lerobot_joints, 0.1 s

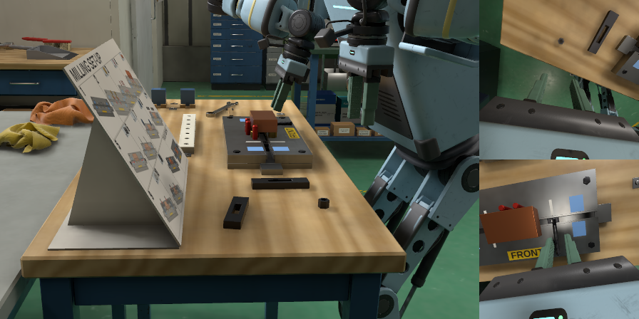R joints 118 16 -104 141 -109 92 -49, 302 -65 83, 31 -6 -95, -10 -99 3, 22. L joints 128 95 -94 137 97 -99 42, 301 405 162, 0 0 -100, 0 -100 0, 44. Torso joints 431. Base. Camera 734 1282 375, -23 -93 -30, -97 24 2
{"right_j1.pos": 118.5, "right_j2.pos": 16.2, "right_j3.pos": -103.6, "right_j4.pos": 140.6, "right_j5.pos": -109.5, "right_j6.pos": 92.2, "right_j7.pos": -48.8, "right_grip.pos": 20, "left_j1.pos": 128.5, "left_j2.pos": 95.1, "left_j3.pos": -93.6, "left_j4.pos": 137.0, "left_j5.pos": 97.0, "left_j6.pos": -98.5, "left_j7.pos": 42.4, "left_grip.pos": 40, "t1.pos": 430.5, "forward.pos": 0.0, "left.pos": 0.0, "turn_left.pos": 0.0}

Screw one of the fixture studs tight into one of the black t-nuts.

{"right_j1.pos": 116.5, "right_j2.pos": 13.4, "right_j3.pos": -105.2, "right_j4.pos": 139.9, "right_j5.pos": -112.8, "right_j6.pos": 93.8, "right_j7.pos": -41.6, "right_grip.pos": 20, "left_j1.pos": 128.5, "left_j2.pos": 95.1, "left_j3.pos": -93.6, "left_j4.pos": 137.0, "left_j5.pos": 97.0, "left_j6.pos": -98.5, "left_j7.pos": 42.4, "left_grip.pos": 40, "t1.pos": 430.6, "forward.pos": 0.0, "left.pos": 0.1, "turn_left.pos": 0.0}
